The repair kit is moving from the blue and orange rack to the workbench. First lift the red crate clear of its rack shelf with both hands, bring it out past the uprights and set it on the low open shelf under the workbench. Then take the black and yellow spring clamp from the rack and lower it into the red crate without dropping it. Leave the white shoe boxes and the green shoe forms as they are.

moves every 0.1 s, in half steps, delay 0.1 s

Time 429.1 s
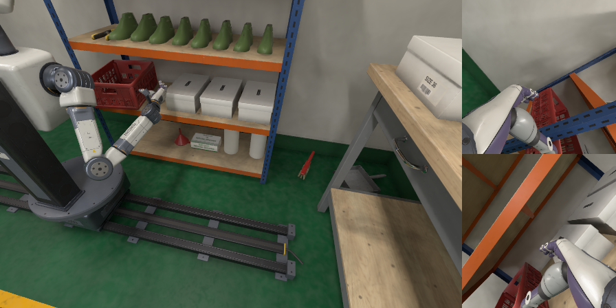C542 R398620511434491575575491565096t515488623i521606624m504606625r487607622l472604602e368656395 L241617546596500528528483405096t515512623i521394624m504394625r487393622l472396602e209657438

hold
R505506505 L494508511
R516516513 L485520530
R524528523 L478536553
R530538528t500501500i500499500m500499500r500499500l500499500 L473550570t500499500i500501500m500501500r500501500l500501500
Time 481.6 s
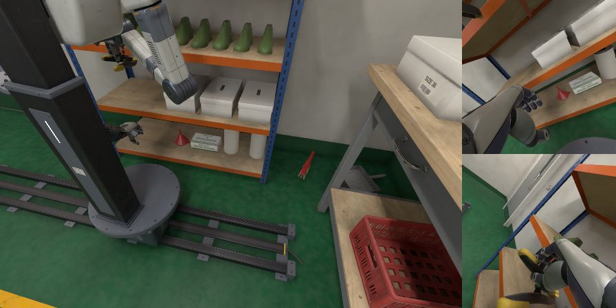C542 R376581498478592533435461566010t516534624i523558626m505559626r488558621l473555610e462579420 L390666459511594533494534406048t515484624i521422626m504421626r488421621l472419609e321575422

B510436441
B513434439
B516433437
B520432436
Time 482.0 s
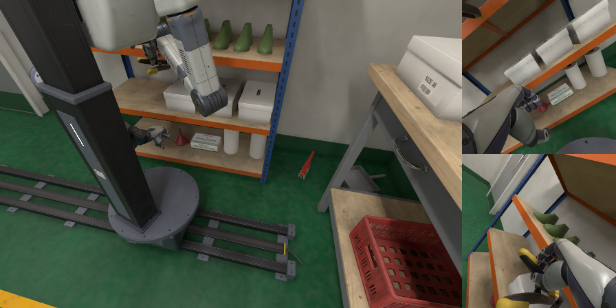C542 R419581492485592537448461576010t516534624i523558626m505559626r488558621l473555610e489579400 L426666451517594531477534409048t515484624i521422626m504421626r488421621l472419609e352575427

B525431435
B528433436
B531434436
B534436435
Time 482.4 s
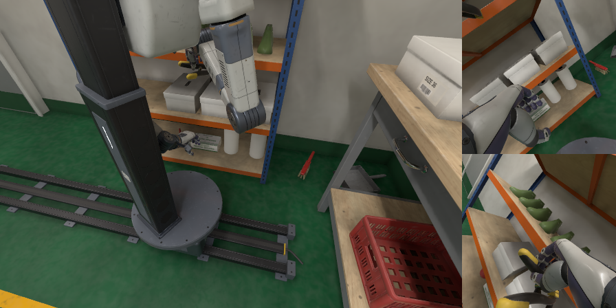C542 R467581482492592539464461585010t516534624i523558626m505559626r488558621l473555610e517579377 L465666440522594527459534415048t515484624i521422626m504421626r488421621l472419609e388575432

B536440437
B539443437
B540447439
Rt503536482r500497499 B540450440
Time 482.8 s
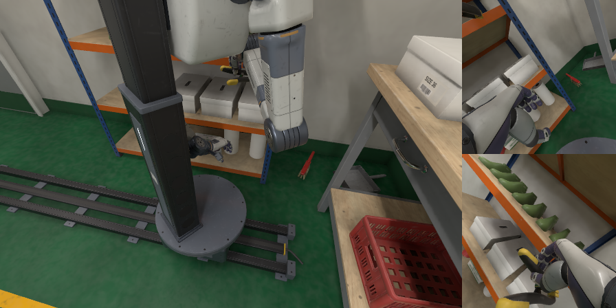C542 R512581469500592540482461590010t516534624i523558626m505559626r488558621l473555610e542579356 L503666428527594522444534425048t515484624i521422626m504421626r488421621l472419609e425575435

B541455443
B541460446
B539463448
B537468451
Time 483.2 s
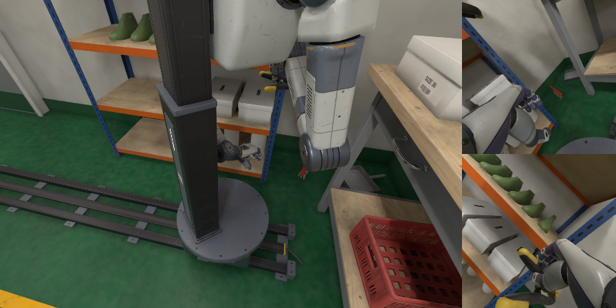C542 R551581455507592539498461592010t516534624i523558626m505559625r488558621l473555610e560579339 L535666416531594517431534436048t515484624i521422626m504421626r488421621l472419609e460575437

B535473455
B532476459
B530480463
B527484467
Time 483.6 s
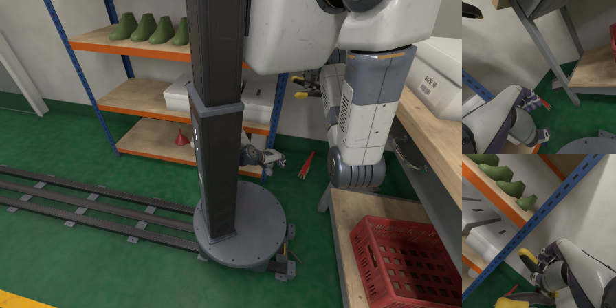C542 R580581442512592538511461591010t516534624i523558626m505559625r488558621l473555610e572579326 L559666406533594512423534446048t515484624i521422626m504421626r488421621l472419609e487575437

B523486471
B519489475
B516492480
Rt503536482i497475488 B512494485
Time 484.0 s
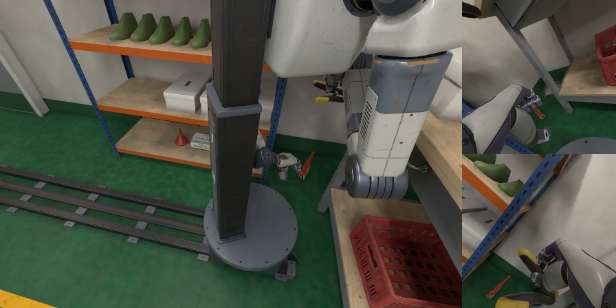C542 R597581433516592536519461590010t516534624i523558626m505559625r488558621l473555610e579579319 L573666400534594509418534454048t515484624i521422626m504421626r488421621l472419609e504575437

B508496490
R498498500 B504498495
hold
hold
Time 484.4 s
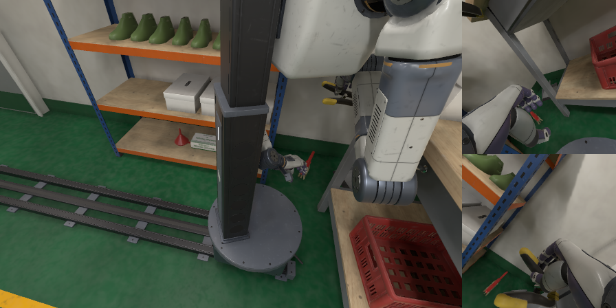C542 R603581430517592536522461589009t516534624i520559625m504558625r488557621l473555610e581579316 L577666398534594508417534456048t515484624i521422626m504421626r488421621l472419609e510575437

hold
hold
hold
hold
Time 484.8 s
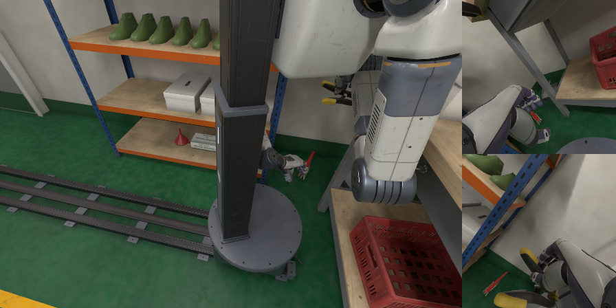C542 R603581430517592536522461589009t516534624i519559625m504558625r488556621l473555610e581579316 L577666398534594508417534456048t515484624i521422626m504421626r488421621l472419609e510575437

hold
R500502500 L500502500
R500510500e500510500 L500510500e500510500
R500522500e500524500 L500522500e500524500
R500532500e500536500 L500534500e498536502
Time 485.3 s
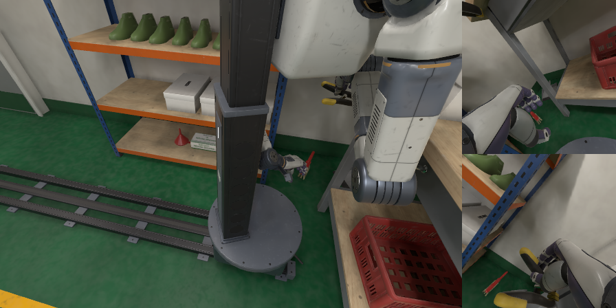C542 R603582430517592536522461589009t516534624i519559625m504558625r488556621l473555610e581579316 L577667398534594508417534456048t515484624i521422626m504421626r488421621l472419609e510576437

R500542500e500540500 L500542500e500542498
R500552500e499542496 L500552500e505544495
R500550500e497542495 L500550500e507544495
R500542500e498540500 L500544500e502542498
